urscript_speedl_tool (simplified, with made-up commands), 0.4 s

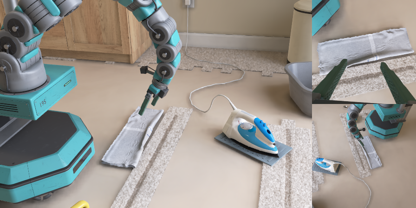R -72 713 1282, -39 88 26, 56 0 83, 80. Camera 885, -3 48 88, 100 5 0

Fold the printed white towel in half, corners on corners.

speedl(in_tool([0.051, 0.097, 0.096, -0.16, 0.01, 0.28]), a=5)
rq_move(122)
